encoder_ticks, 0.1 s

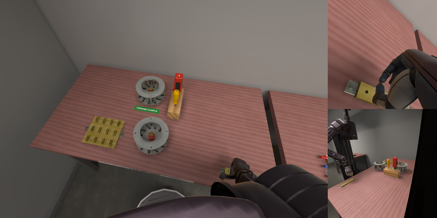R joints -43 40 -7 103 -21 -42 90, 198 -363 53, 0 0 -100, 78 -62 0, 0, tips 14 29 91, 15 46 92, 5 36 60, -8 34 54, -18 33 48. Torso joints 909. Base. Head -14 56. Camera 117 -20 798, 54 -13 -83, -23 -97 0
1554,2498,1965,3221,1805,1571,3073,0,14,29,91,15,46,92,5,36,60,-8,34,54,-18,33,48,909,0,0,2048,1894,2691

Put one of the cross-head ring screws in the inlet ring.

1554,2552,1941,3300,1844,1544,3027,0,14,31,90,15,45,91,5,36,61,-8,34,53,-18,33,49,909,0,0,2048,1894,2691
